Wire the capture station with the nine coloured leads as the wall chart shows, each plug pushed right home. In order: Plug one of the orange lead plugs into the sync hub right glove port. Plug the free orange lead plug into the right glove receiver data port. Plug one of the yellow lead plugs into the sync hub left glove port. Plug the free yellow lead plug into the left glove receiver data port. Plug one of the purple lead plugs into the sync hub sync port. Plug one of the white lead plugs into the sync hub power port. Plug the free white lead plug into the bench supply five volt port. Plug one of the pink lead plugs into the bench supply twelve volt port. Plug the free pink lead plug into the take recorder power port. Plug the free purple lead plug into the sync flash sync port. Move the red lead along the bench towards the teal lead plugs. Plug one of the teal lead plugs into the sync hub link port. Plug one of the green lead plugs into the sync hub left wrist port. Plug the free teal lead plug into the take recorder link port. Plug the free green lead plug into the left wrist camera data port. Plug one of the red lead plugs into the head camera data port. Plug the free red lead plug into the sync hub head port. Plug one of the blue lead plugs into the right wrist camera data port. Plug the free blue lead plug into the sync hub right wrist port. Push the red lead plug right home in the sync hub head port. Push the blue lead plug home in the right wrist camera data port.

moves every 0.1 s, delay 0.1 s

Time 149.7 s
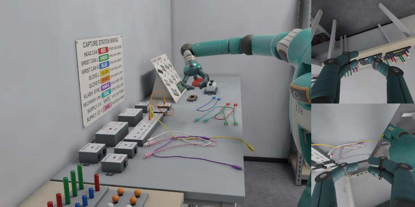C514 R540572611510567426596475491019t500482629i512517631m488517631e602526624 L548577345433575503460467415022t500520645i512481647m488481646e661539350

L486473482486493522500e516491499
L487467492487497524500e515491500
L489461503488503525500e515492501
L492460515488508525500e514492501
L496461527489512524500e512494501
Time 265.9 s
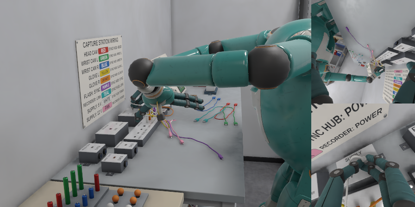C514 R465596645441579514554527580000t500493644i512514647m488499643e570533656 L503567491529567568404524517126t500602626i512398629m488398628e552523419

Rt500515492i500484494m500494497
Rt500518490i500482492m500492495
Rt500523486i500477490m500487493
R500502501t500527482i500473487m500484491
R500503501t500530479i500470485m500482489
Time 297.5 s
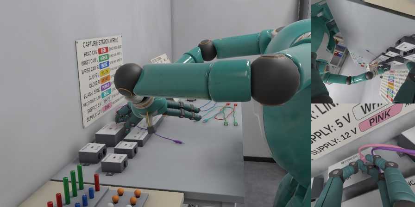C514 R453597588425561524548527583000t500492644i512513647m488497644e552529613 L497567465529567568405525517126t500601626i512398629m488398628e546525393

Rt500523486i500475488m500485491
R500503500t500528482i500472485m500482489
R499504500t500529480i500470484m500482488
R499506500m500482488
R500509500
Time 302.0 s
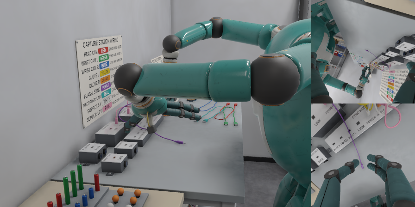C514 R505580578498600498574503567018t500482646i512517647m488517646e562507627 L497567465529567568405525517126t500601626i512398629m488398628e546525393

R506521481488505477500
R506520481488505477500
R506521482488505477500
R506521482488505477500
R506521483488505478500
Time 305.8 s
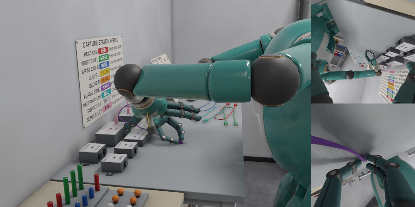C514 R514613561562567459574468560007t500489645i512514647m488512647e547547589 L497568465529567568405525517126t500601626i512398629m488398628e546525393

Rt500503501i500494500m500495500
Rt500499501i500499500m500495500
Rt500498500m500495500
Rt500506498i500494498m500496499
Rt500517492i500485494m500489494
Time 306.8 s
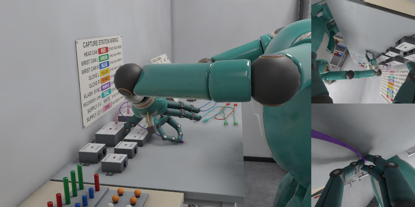C514 R514613561562567460573467560000t500495643i512513647m488499643e547547589 L497567465529567568405525517126t500601626i512398629m488398628e546525393

R501490502500500501500i500472486
R500480502501500502500t500521488i500473487m500489493
R501471505502499505500t500515492i500478490m500493496
R503464508504498508500t500510496i500482493m500497499
R504457512506498512500t500508497i500484494m500499500
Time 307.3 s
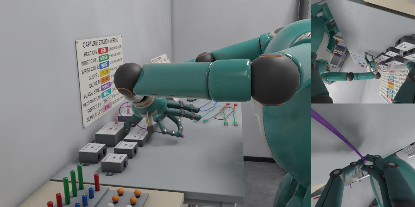C514 R514604563559572462574470560000t500494643i512513647m488499643e549536606 L497567465529567568405525517126t500601626i512398629m488398628e546525393

R506453514507497516500m500498499
R507450515507497517500t500510495e521451538
R507450515508497517500
R506450515508496517500
R506451515508496517500
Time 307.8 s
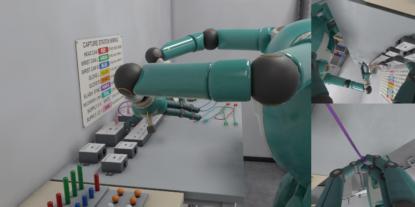C514 R516577571534591476578487561000t500493644i512513647m488500644e560511626 L497567465529567568405525517126t500601626i512398629m488398628e546525393

R506451516508497517500
R506451516509497517500
R506455515508497516500
R505461513507497514500
R503472509505498510500
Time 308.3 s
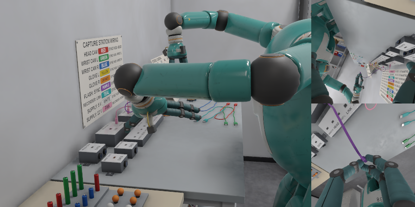C514 R519551580503600491576504565000t500493644i512513647m488500644e574494635 L497567465529567568405525517126t500601626i512398629m488398628e546525393

R502482506503499506500
R501491503
Ri500483493
R500501500500500500500
hold
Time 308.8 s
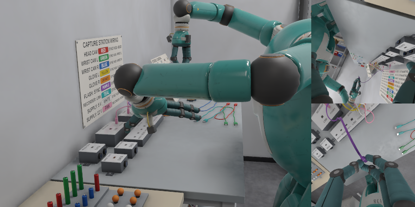C514 R519544582495600494575508566000t500493644i512513647m488500644e577492636 L497567465529567568405525517126t500601626i512398629m488398628e546525393

hold
B500497500
B500493500
R500500501 B500488500
B500483500
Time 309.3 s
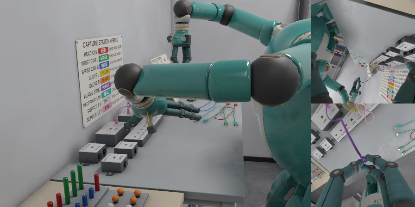C514 R520544585495600495575508566000t500493644i512513647m488500644e578492639 L497567468529567568405525517126t500601626i512398629m488398628e547525396

B500478500
B500474500
B500471500
B500469499
B500467499
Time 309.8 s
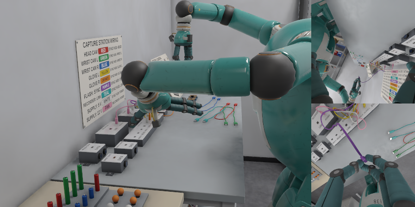C514 R523544597495600495575508566000t500493644i512513647m488500644e581492653 L500567480529567568405525517126t500601626i512398629m488398628e550525410

B500465500
B500464500
B500464500
B500465500
B500467500
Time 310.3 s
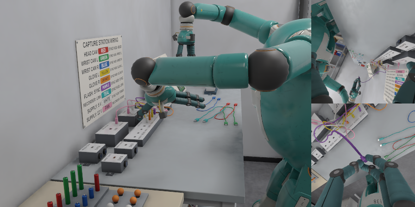C514 R528544617495600494575508566000t500493644i512513647m488500644e586492672 L505567500529567568405525517126t500601626i512398629m488398628e555525429

B500469499
B500472499
Rt500509496i500482492m500496498 B500476500
B500480500
B500485500
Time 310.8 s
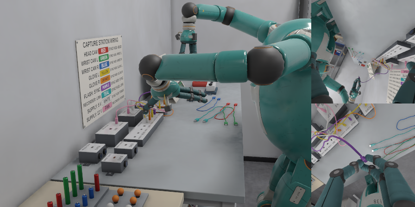C514 R532544632495600494575508566000t500493644i512512647m488500644e590492686 L509567515530567568405525517126t500601626i512398629m488398628e558525444

B500490500
B500494500
hold
hold
hold
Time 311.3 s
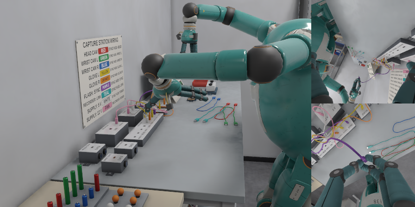C514 R533544636495600494575508566000t500493645i512512647m488500643e591492689 L510567519530567568405525517126t500601626i512398629m488398628e559525447

R497503505501500502500
R493508513502499504500
R487514522503499506500
R482518529504498509500
R480521533505498511500
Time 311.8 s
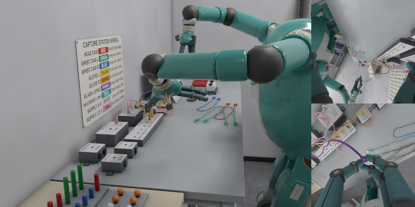C514 R528549643487599498573511567000t500493645i512512647m488500643e594495692 L510567519530567568405525517126t500601626i512398629m488398628e559525447

R480522535506498511500t500511495i500481491m500496498
R479522535506498511500t500514493i500479489m500493496
R479522535505498512500t500517491i500477488m500491495
R479523535505498512500t500520489i500475487m500489494
R479523535506498512500t500522487i500473485m500488493
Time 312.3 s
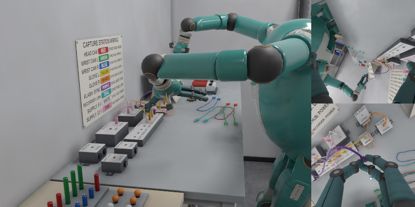C514 R514562664464593506566521572000t500493644i512512647m488498643e599502698 L510567519530567568405525517126t500601626i512398629m488398628e559525447

R479522535506498511500t500525485i500471484m500487492
R479522534505498511500e506511505
R478524531505498511500e502512503
R478526526505499510500
R477528517504499509500
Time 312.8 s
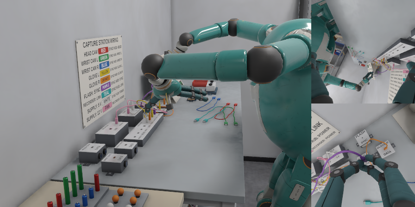C514 R502573680447584512559526576000t500494644i512512647m488497642e600510700 L510567519529567568405525517126t500601626i512398629m488398628e559525447

R476530511503499508500
R476529508503499507500
R478527506503499506500
R483521504502499505500
R490513503501500503500
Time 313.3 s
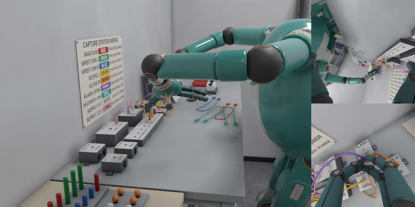C514 R489589685437576515554529579000t500494644i512512647m488497642e594521697 L510567519530567568405525517126t500601626i512398629m488398628e559525447

R495505502501500502500t500521488i500472485m500489494
Rt500516492i500476488m500493496
Rt500510496i500480491m500498499
R500500500t500508497i500482492m500499500
Rt500509496m500499499
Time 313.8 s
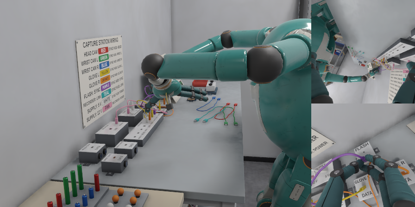C514 R487591685435574516553530580000t500492645i512512647m488499643e593522696 L510567519530567568405525517126t500601626i512398629m488398628e559525447

Rt500510495i500483492
hold
hold
hold
hold
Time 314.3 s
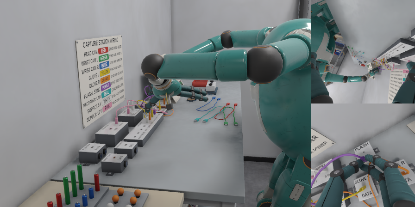C514 R487591685435574516553530580000t500492645i512512647m488499643e593522696 L510567519530567568405525517126t500601626i512398629m488398628e559525447

hold
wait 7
R495501502499500500500
R488503503498500500500
R481505504498500499500
R478506504497500499500
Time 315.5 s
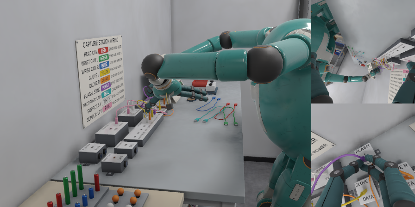C514 R482593687436575514553531579000t500492645i512512647m488499643e589524694 L510567519530567568405525517126t500601626i512398629m488398628e559525447

R482507504
R488508503499500500500
R494508502499500500500e493502494
R498507501
R500506500t500513493i500486495
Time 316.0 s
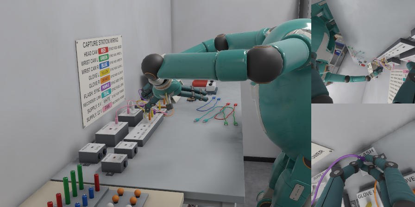C514 R476597688436576512553533578000t500492645i512512647m488499643e584526689 L510567519529567568405525517126t500601626i512398629m488398628e559525447

R501507499
R500504500
R500503500
Rt500514493i500484494m500496498
Rt500517491i500482492m500494497
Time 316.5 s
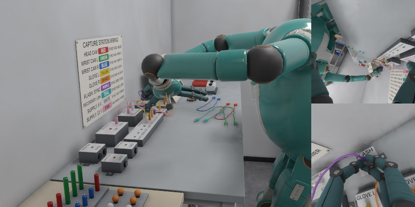C514 R477598688436576512553533578000t500493644i512513647m488499643e584528689 L510567519530567568405525517126t500601626i512398629m488398628e559525447

R500502500t500519489i500480491m500492496
Rt500522487i500477489m500490494
Rt500527482i500472486m500485491
R500503500t500530479i500470484m500484490
R500505500m500484490
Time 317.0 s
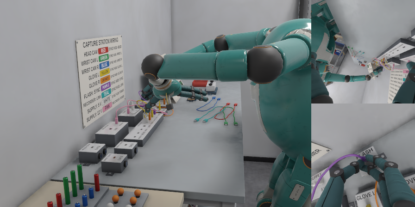C514 R476598688436575512553533578000t500495643i512513647m488497642e584528689 L510567519530567568405525517126t500601626i512398629m488398628e559525447

R500507500
R501509500
R500509499
R501511499
R501513500
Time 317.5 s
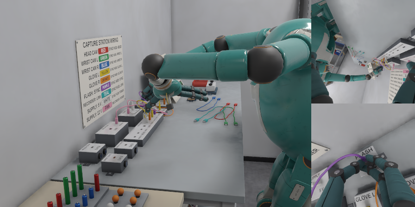C514 R476600688435575512553533578000t500495643i512513647m488497642e583529689 L510567519530567568405525517126t500601626i512398629m488398628e559525447

R501515500
R501517500
R501517500
R502514501
hold
hold
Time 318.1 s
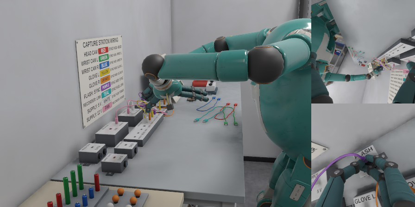C514 R476601688434574512553533578000t500495643i512513647m488497642e583530688 L510568518530567568405525517126t500601626i512398629m488398628e559525447

R501506500t500525483i500472486m500488493
R500500500t500510493i500486493m500502499
R500499500t500491501i500501498m500517504
Rt500484502i500507499m500522504
R501497499t500483503i500508500
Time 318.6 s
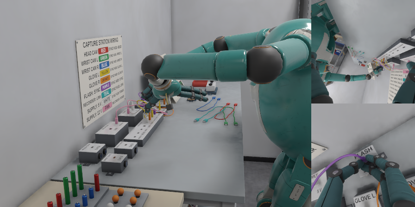C514 R476601688436576512553532578007t500488644i512515646m488509644e583529689 L510567519530567568405525517126t500601626i512398629m488398628e559525447

R504495498t500488502i500508501m500511502
R508492498t500496500i500503500
R512487498t500501500
R517481497500501499500i500499500
R522477496499502498500
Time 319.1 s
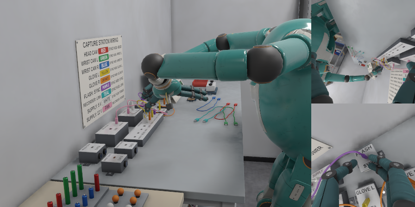C514 R483593686436576513554532577024t500479645i512521646m488519646e588524693 L510567519529567568405525517126t500601626i512398629m488398628e559525447

R528478497497506497500
R532483500495510494500
R535488503493514491500
R537493505491518489500
R539496506489520487500
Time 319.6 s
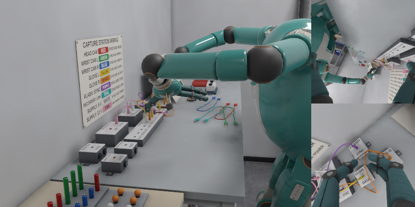C514 R502585688452586517576531557024t500479645i512520646m488520646e598516699 L510567519529567568405525517126t500601626i512398629m488398628e559525447

R540496507489520487500e512486504
R539496507490521487500
R539497507489521487500
R539498506488520489500
R539498507488520492500
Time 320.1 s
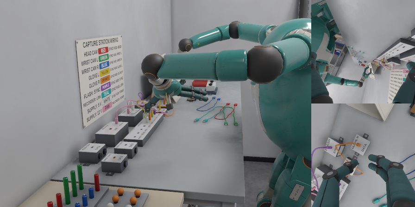C514 R522583692477597513596520521024t500479645i512520646m488520646e606510702 L510567519530567568405525517126t500601626i512398629m488398628e559525447

R538500508486520495500
R538502508484519499500
R538504508483519502500
R538505508483520503500
R537505507483520503500
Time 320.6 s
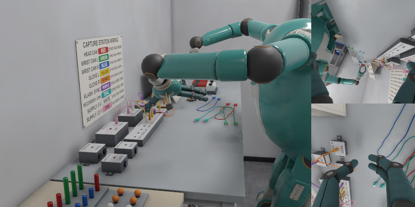C514 R544584697480598491596517478024t500479645i512520646m488520646e627507707 L510567519529567568405525517126t500601626i512398629m488398628e559525447

R537504507483519503500
R538504507483519503500
R538505507482519503500
R538505507482520504500
R538505507483520504500
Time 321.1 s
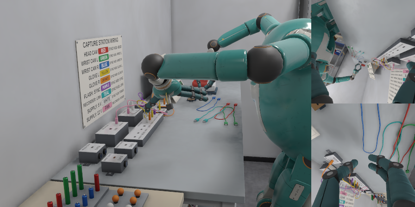C514 R564587701467590470579508439024t500479645i512520646m488520646e648500705 L510567519530567568405525517126t500601626i512398629m488398628e559525447

R538504507483519503500
R537504507483519503500
R536505506483520504500
R533504506483520504500e518496492
R526503505484518503500
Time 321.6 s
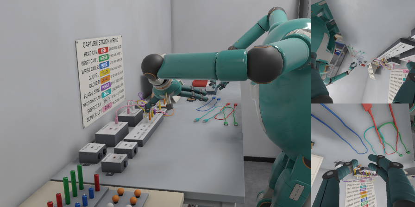C514 R584589705449576459551488415024t500479645i512520646m488520646e660494700 L510567519530567568405525517126t500601626i512398629m488398628e559525447

R518502503486515503500
R510501502490511502500
R503501500494506501500
hold
R500500500500501500500
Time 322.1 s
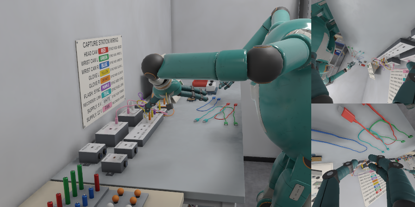C514 R589589706439567457536475410024t500479645i512520646m488520646e663494699 L510567519530567568405525517126t500601626i512398629m488398628e559525447

hold
R500500500
hold
hold
R500500499
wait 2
